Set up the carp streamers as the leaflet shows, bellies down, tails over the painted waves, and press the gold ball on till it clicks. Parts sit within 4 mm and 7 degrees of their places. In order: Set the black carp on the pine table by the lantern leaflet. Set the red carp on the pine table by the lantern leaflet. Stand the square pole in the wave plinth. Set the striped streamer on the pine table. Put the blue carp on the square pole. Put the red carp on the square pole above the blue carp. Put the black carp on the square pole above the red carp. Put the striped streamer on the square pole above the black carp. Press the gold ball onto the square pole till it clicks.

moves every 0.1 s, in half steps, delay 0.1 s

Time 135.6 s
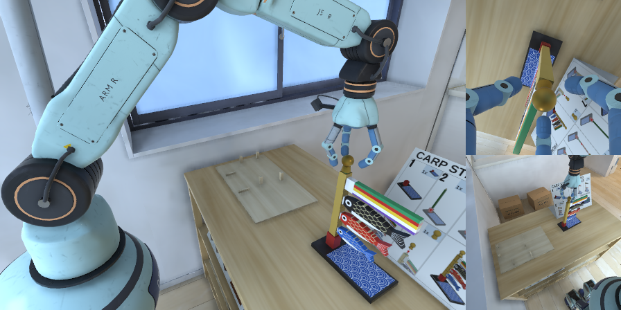C529 R560579378500600499597501526053t500466647i530517646m471517647e481491358

R475434493
R451442486
R426460479
R412474476
R410482477
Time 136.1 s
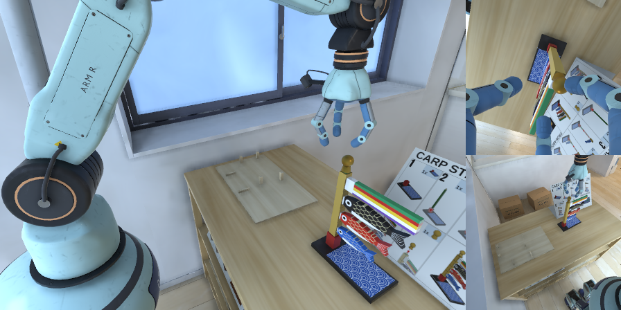C529 R550565375500600499597500526053t500466647i530517646m471517647e469482355

R417486478
R429490480
R441492484
R458494487
R478496494
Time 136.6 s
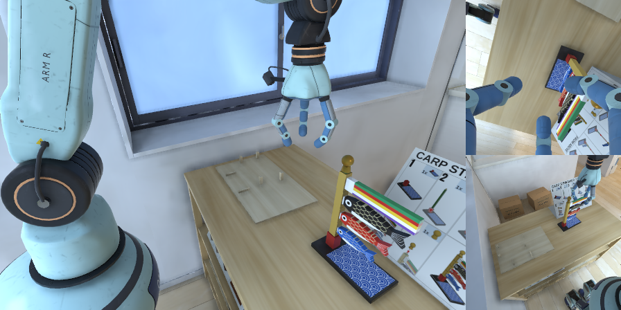C529 R529561370500600500597500526053t500466647i530517646m471517647e450472350

R493500499
hold
hold
hold
hold
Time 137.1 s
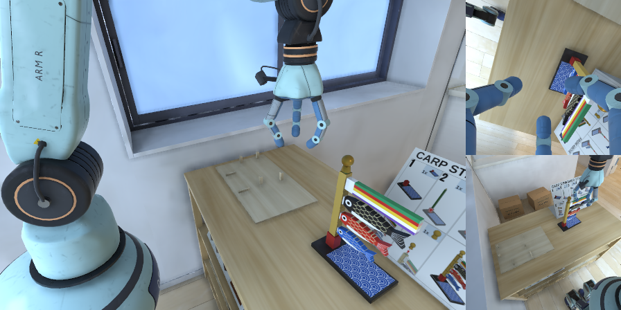C529 R526561369500600499597500526053t500466647i530517646m471517647e447471349

hold
hold
hold
hold
hold
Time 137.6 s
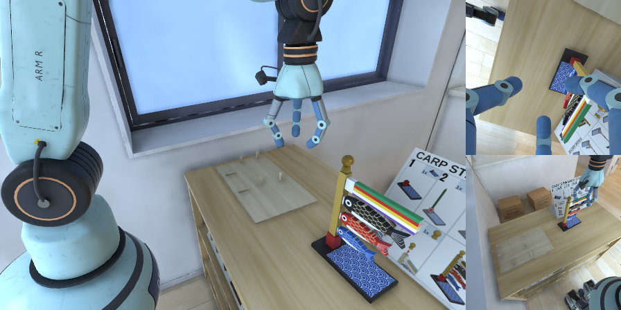C529 R526561369500600499597501526053t500466647i530517646m471517647e447471349

hold
hold
hold
hold
hold
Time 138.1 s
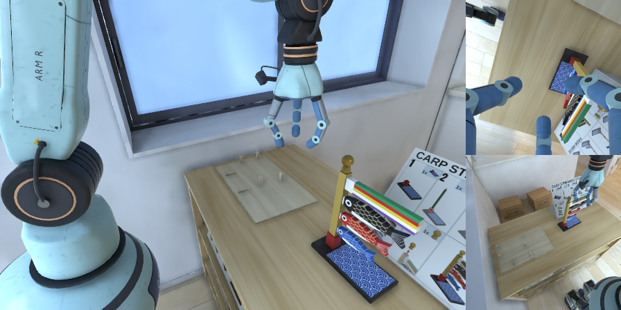C529 R526561369500600499597501526053t500466647i530517646m471517647e447471349

done
